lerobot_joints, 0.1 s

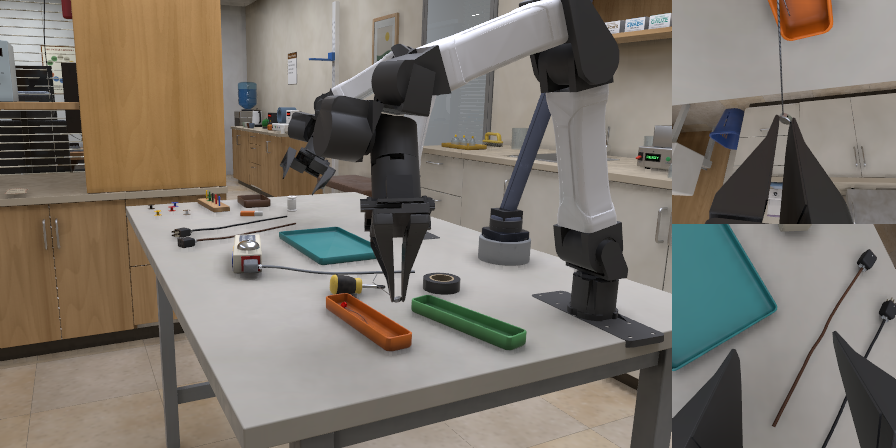R joints -44 -11 130 51 48 60, 320 -357 121, 56 38 -73, 83 -28 49, 75. L joints -1 12 98 59 117 65, 410 350 88, 14 45 -88, -93 36 3, 9. Camera 702 933 307, -34 -92 -21, -94 34 1
{"right_j1.pos": -44.4, "right_j2.pos": -10.7, "right_j3.pos": 129.6, "right_j4.pos": 50.5, "right_j5.pos": 48.3, "right_j6.pos": 59.6, "right_grip.pos": 100, "left_j1.pos": -1.4, "left_j2.pos": 12.4, "left_j3.pos": 98.3, "left_j4.pos": 59.3, "left_j5.pos": 116.7, "left_j6.pos": 64.8, "left_grip.pos": 13}

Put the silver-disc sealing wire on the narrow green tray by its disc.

{"right_j1.pos": -44.4, "right_j2.pos": -10.7, "right_j3.pos": 129.6, "right_j4.pos": 50.5, "right_j5.pos": 48.3, "right_j6.pos": 59.6, "right_grip.pos": 100, "left_j1.pos": -1.3, "left_j2.pos": 4.7, "left_j3.pos": 107.2, "left_j4.pos": 63.0, "left_j5.pos": 118.1, "left_j6.pos": 74.9, "left_grip.pos": 9}
